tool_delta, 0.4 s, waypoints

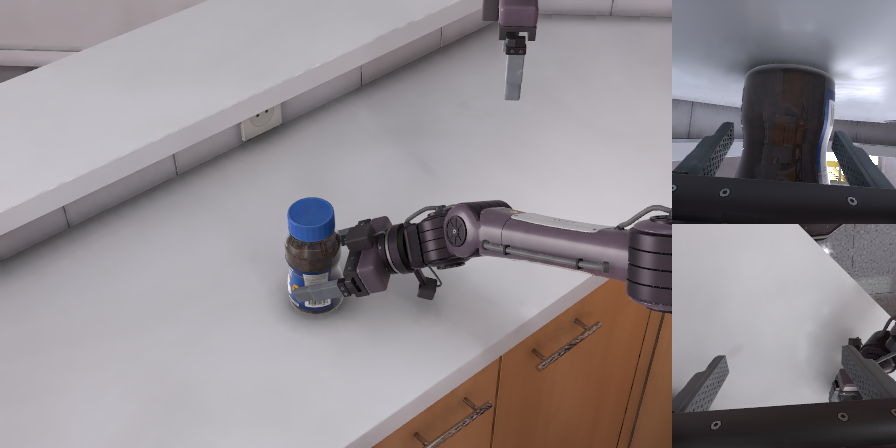R 212 748 1163, 0 100 0, -11 0 -99, 110. L -70 991 1029, -89 41 19, -21 0 -98, 95. Camera 1949, -2 66 75, 100 4 0

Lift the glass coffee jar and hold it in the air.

R500500500500500500500 L500500500499499500460
